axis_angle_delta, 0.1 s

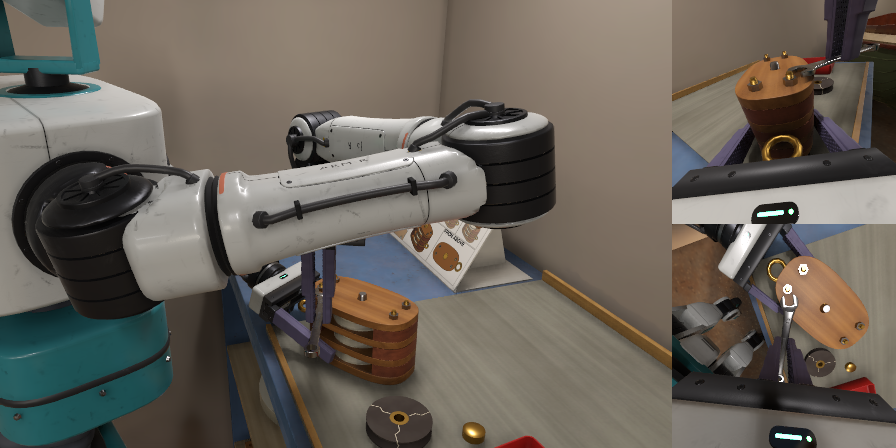R 352 -97 132, 0 0 -100, 72 -69 0, 13. L 437 -59 34, 25 -92 -31, -97 -26 0, 98. Base. Camera -59 -652 552, 58 72 -38, 79 -62 1

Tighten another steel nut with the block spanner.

right position: 0.3 0.5 0.0; rotation: 0.01 0.07 1.00 0.2; gripper: 0.0
left position: 0.1 0.0 0.0; rotation: -0.15 0.77 0.62 0.4; gripper: 8.8
